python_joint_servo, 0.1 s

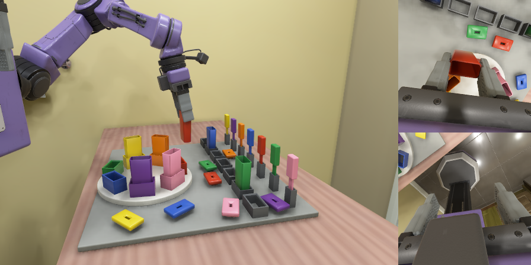R joints 152 44 70 116 100 117 -153, 334 -130 1177, 0 0 -100, 0 -100 0, 94. L joints 152 40 30 108 -40 -79 -90, 512 269 1038, 19 10 -98, 45 -89 0, 45. Torso joints 720. Base. Camera 646 -385 1174, -14 95 -27, 99 14 -1
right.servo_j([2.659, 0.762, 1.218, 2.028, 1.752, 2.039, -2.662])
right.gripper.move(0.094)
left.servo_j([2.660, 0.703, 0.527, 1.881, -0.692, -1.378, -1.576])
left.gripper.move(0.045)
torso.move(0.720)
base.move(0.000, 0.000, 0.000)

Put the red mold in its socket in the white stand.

right.servo_j([2.659, 0.759, 1.219, 2.026, 1.753, 2.040, -2.662])
left.servo_j([2.609, 0.607, 0.579, 1.926, -0.707, -1.296, -1.462])
left.gripper.move(0.039)
